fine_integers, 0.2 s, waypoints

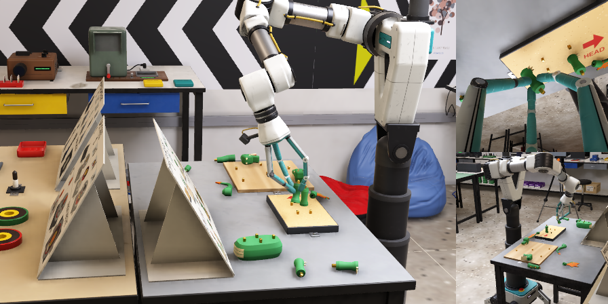R 306 154 103, -39 6 -92, -72 -64 27, 12, tips 0 -7 196, 14 7 198, -12 6 198. Base. Camera 577 1812 709, -5 -96 -29, -100 5 3
30597,15385,10272,26753,-12745,-5835,1160,0,-744,19574,1370,739,19827,-1219,602,19820,0,0,0

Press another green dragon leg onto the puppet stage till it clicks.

27772,13420,8939,22956,-13747,-5728,2816,0,205,19274,-2776,-724,17687,2933,-569,17767,4,3,0
